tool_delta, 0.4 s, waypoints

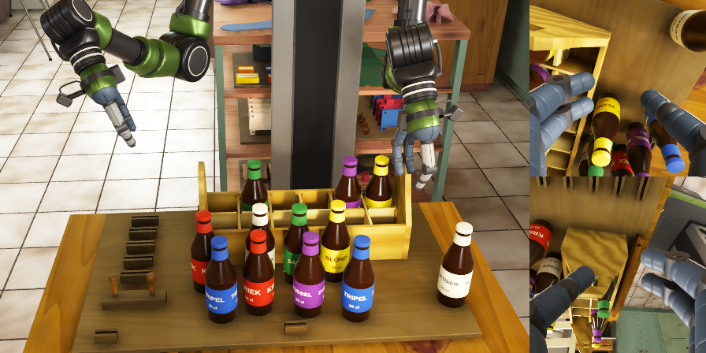R -267 575 1140, 32 94 11, -32 0 95, 39, tips 0 -28 146, 12 27 147, -12 27 147. L 275 615 1050, -1 100 2, 28 2 -96, 39, tips 0 28 145, 12 -27 147, -12 -28 147. Base. Camera 1599, 0 51 86, 100 0 0

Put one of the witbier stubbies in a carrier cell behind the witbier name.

R500500500500500500501t500500500i500500500m500500500 L547616512498500496501t500500500i500500500m500500500 B500500500
